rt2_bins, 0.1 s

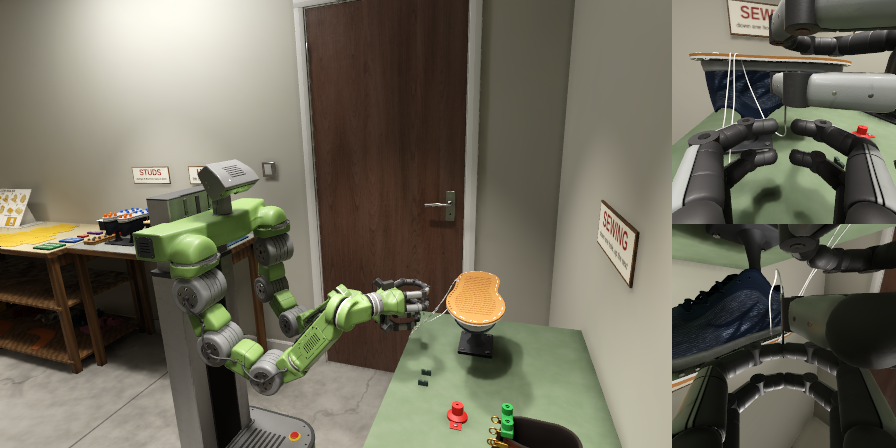R 678 12 980, 66 75 0, -75 66 0, 0, tips 18 -6 130, 18 6 131, -18 5 131, -18 -6 131. L 660 12 902, 99 -15 0, -15 -99 0, 11, tips 18 14 131, 18 -14 131, -18 -14 131, -18 14 131. Base. Camera 890 -1037 1444, -40 89 -24, 92 40 -5

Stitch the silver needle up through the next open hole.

0 128 128 128 128 128 128 255 128 128 128 128 128 128 128 128 128 128 128 128 134 127 129 128 128 128 233 128 128 128 128 128 128 128 128 128 128 128 128 128 128 128
